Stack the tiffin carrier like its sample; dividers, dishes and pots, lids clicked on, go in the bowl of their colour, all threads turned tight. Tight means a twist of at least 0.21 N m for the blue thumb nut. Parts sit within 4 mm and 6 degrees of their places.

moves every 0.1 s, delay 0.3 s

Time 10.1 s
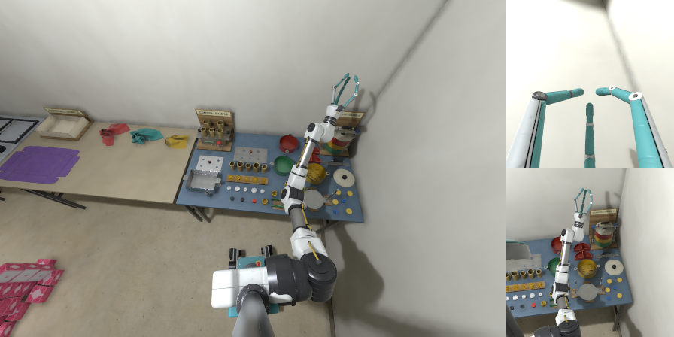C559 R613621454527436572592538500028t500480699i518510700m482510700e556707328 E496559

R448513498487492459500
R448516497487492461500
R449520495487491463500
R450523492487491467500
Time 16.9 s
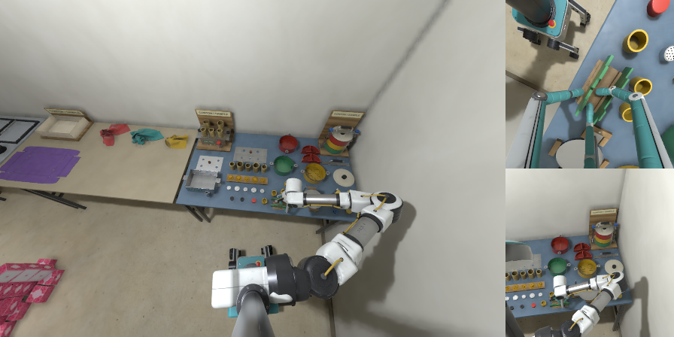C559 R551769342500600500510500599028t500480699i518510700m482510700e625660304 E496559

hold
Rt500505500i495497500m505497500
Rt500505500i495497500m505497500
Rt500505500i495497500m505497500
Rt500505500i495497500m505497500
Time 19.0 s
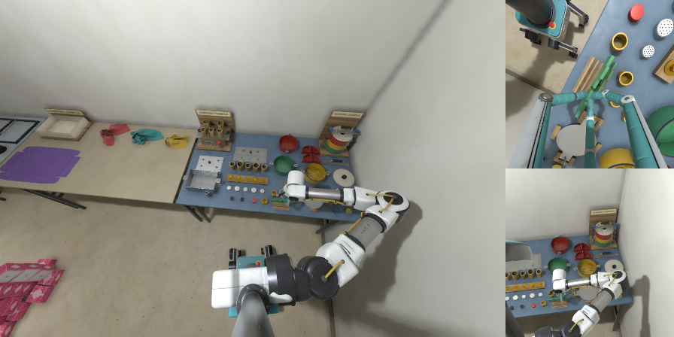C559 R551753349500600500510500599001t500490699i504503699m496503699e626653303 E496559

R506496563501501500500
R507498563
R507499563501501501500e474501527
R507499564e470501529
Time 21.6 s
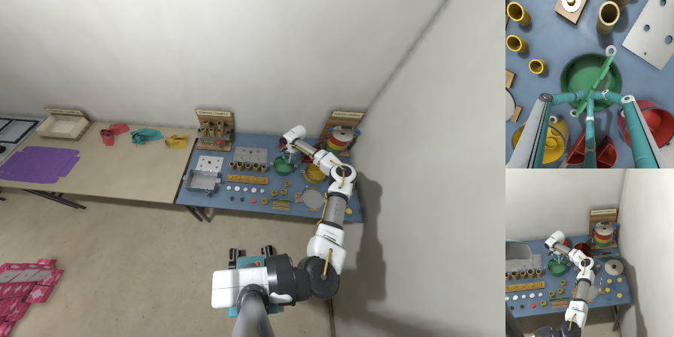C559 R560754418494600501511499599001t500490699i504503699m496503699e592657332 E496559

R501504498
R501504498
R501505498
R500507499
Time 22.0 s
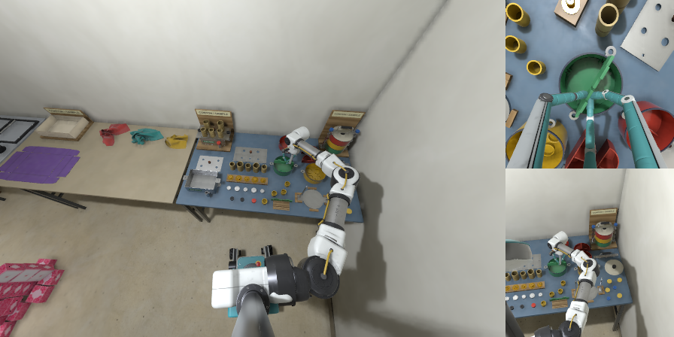C559 R560756418490599502511499599001t500490699i504503699m496503699e594658331 E496559

R499509499
R499510499
R499510499500500499500
R499507499
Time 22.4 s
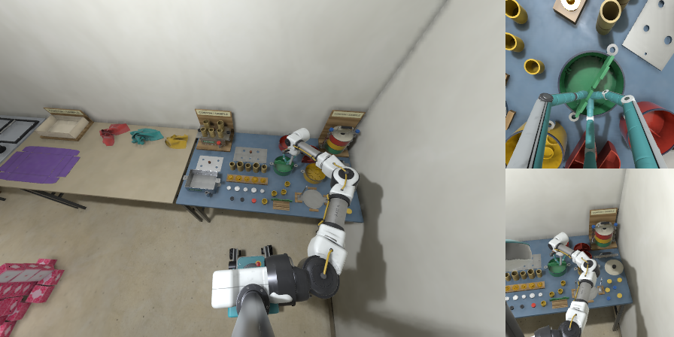C559 R560758418489599502511499599001t500490699i504503699m496503699e594660331 E496559

R498504500
R499501499
R499500498
R499499496
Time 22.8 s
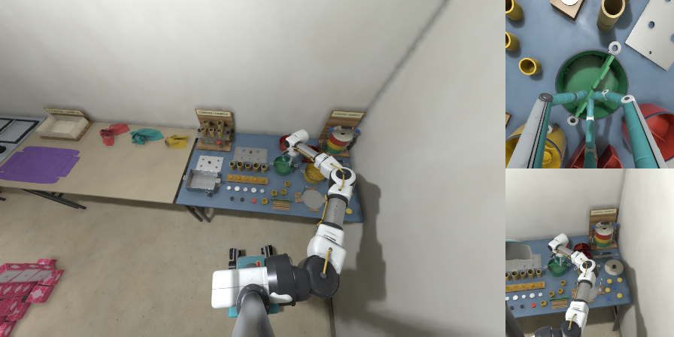C559 R560762419490600502511499599001t500490699i504503699m496503699e593662332 E496559

R499500496500500499500
hold
R499500499
R499500501
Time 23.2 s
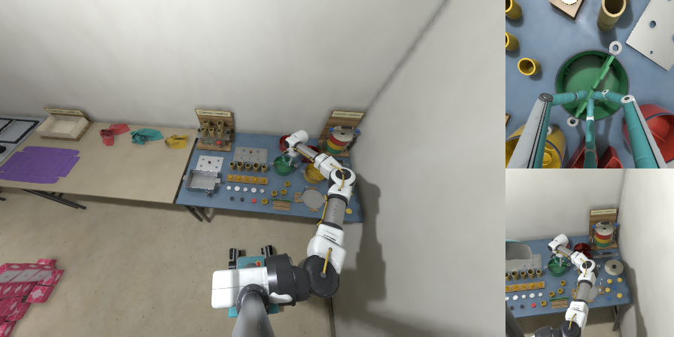C559 R560762418490600502511499599001t500490699i504503699m496503699e593662331 E496559

R499500501
hold
R498499498500500499500
R498499496
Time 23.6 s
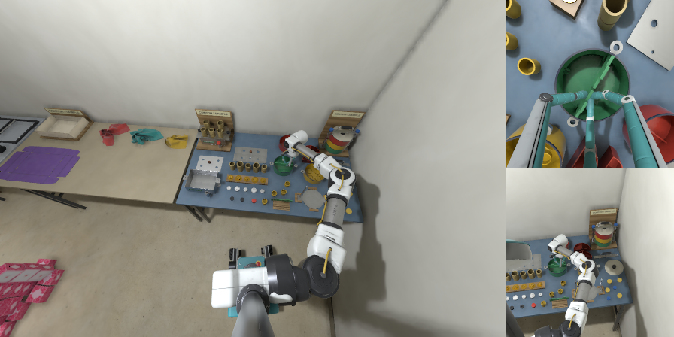C559 R560763419491600502511499599001t500490699i504503699m496503699e592662332 E496559

R498500496
hold
R500500499
R500500501
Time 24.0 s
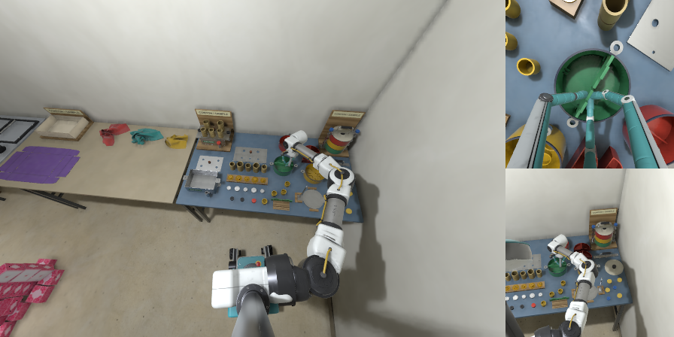C559 R560763418492600502511499599001t500490699i504503699m496503699e592662332 E496559

R499500501500500499500
hold
R498499498
R499499497
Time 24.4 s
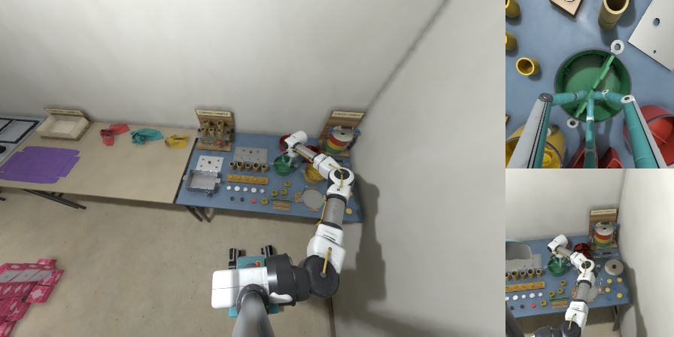C559 R560764419492600502511499599001t500490699i504503699m496503699e591663332 E496559

hold
hold
hold
R499502499500500499500
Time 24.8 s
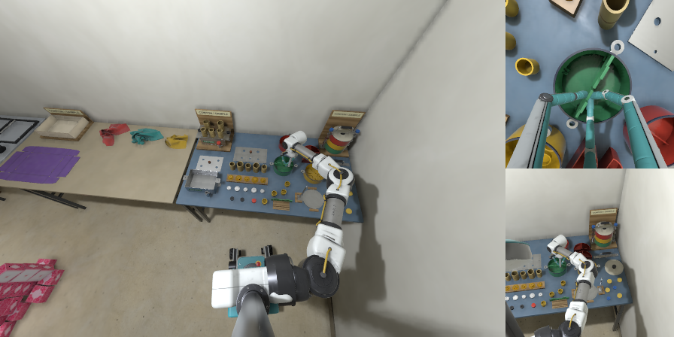C559 R560764418493600502511499599001t500490699i504503699m496503699e591663332 E496559

R499505499
R498508498500500498500
R499508498500500498500e492504504
R499506498
hold
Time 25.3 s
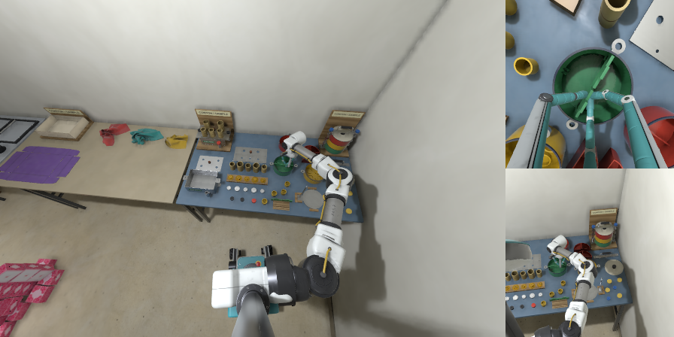C559 R560766418494600502511499599001t500490699i504503699m496503699e590664333 E496559

hold
hold
hold
Rt500510497i489493495m511493495
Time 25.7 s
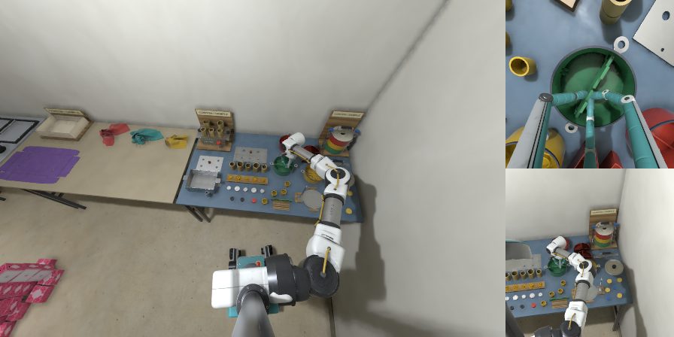C559 R560768418495600502511499599001t500490699i504503699m496503699e589664333 E496559

Rt500501500i500500501m500500501
Rt500499500i501500500m499500500
Rt500499499i501500499m499500499
Rt500498499i501500499m499500499
Rt500498500i502501500m498501500
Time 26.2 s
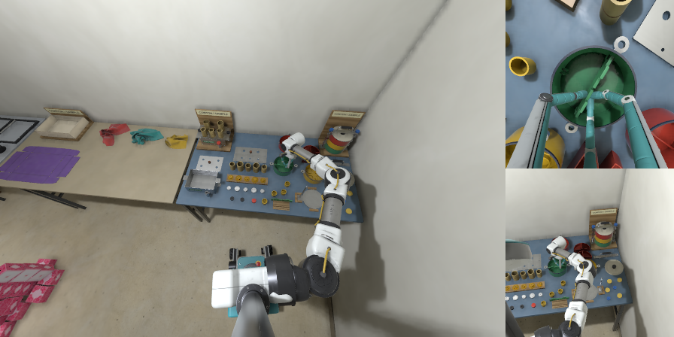C559 R560768418495600502511499599004t500488699i505505700m495505700e589664333 E496559

Rt500496500i506503500m493503500
Ri507503500m492503500
Rt500500501m495502500
Rt500501501i502500501
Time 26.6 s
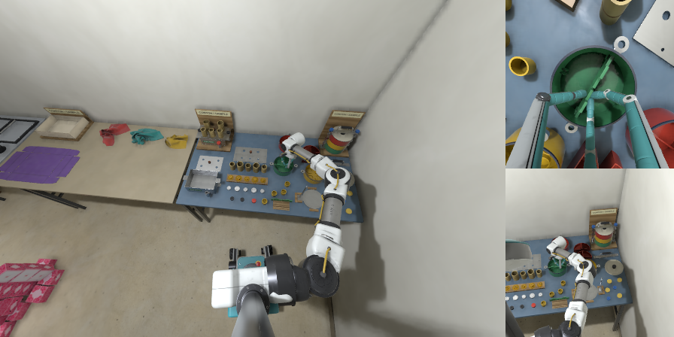C559 R560768418495600502511499599011t500485699i508506699m492506699e589664333 E496559

R499495498
R499489498
R499481499
R499474499
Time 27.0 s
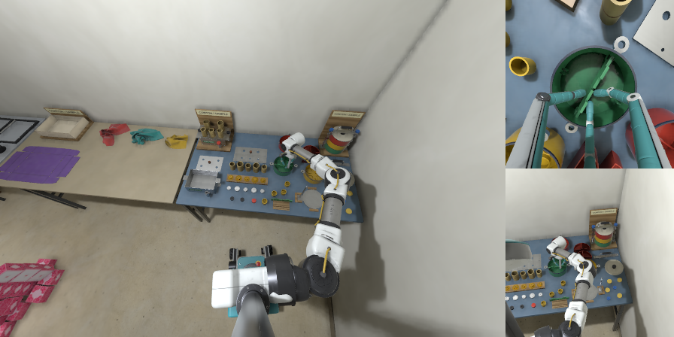C559 R560768418495600502511499599018t500485700i513508700m487508699e589664333 E496559

R499473499
R499475498
R499482498
R499489499
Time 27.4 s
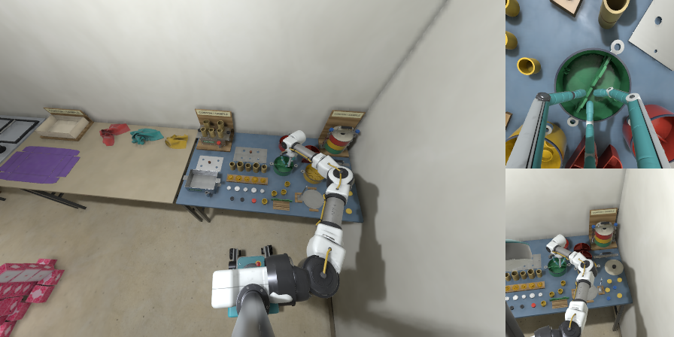C559 R560761418495600502511499599018t500485700i513507700m487508699e591661332 E496559

hold
hold
hold
R498495490t500495500i504503500m495502501
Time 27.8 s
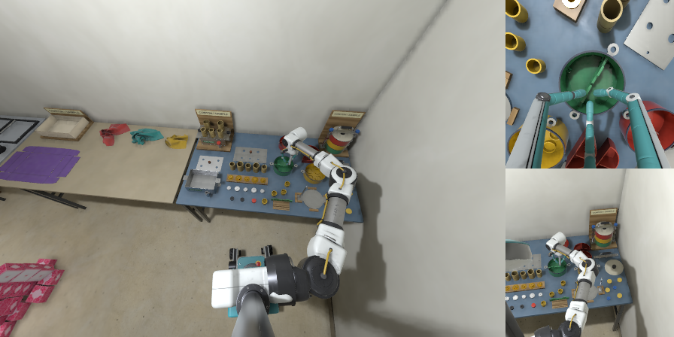C559 R560757418495600502511499599018t500485700i513507700m487508699e592659332 E496559

R497492481500500499500e515491491
R496486467e526487486
R495483456500500499500m499501500e533482479
R493483446499500499500i501500500
R493485442499500499500
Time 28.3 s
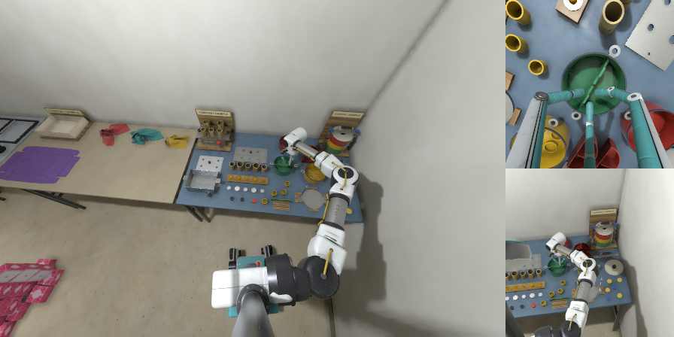C559 R560755415496600502511499599027t500480700i517510700m483510700e597656329 E496559

R492489439
R492492439499500499500
R492497438e528496474
R492501438499500499500
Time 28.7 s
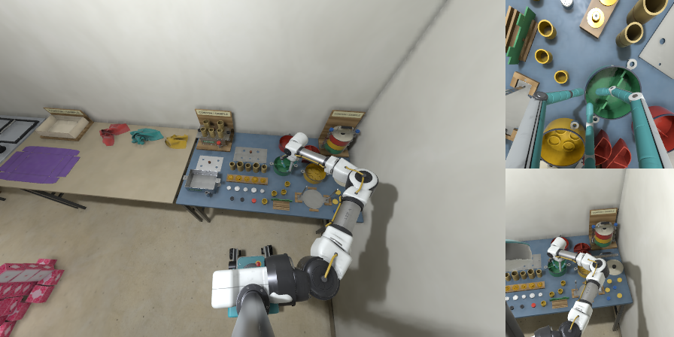C559 R558750398497600502511499599028t500480700i518510700m482510700e610651320 E496559

R492507439499500499500
R492511440
R493516444499500499500
R493517450499500499500
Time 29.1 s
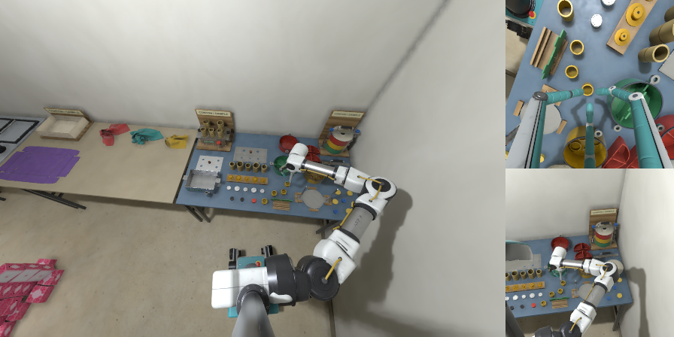C559 R556749377498600502511499599028t500480700i518510700m482510700e619650311 E496559

R494516460e508508489
R496511471e506503492
R497506484499500500500e503500496
Re502503497
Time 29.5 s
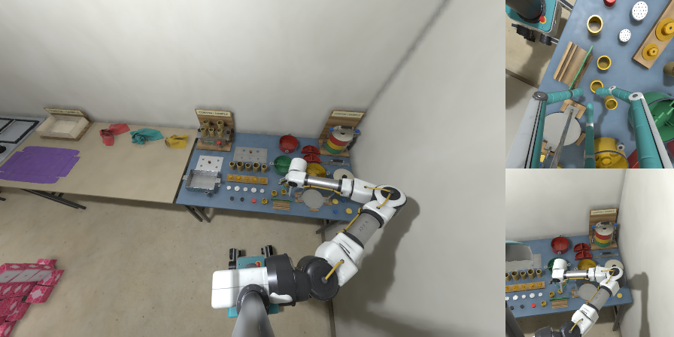C559 R554755358499600501511499599028t500480700i518510700m482510700e624653305 E496559

hold
hold
hold
R499499499
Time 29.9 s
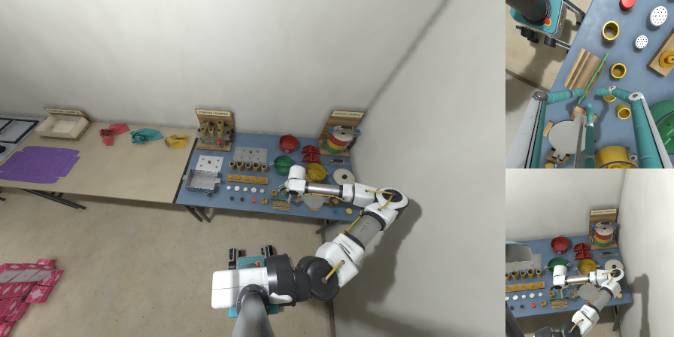C559 R553757353500600500511500599028t500480700i518510700m482510700e625654304 E496559

hold
hold
R499505498
R498512497500500499500
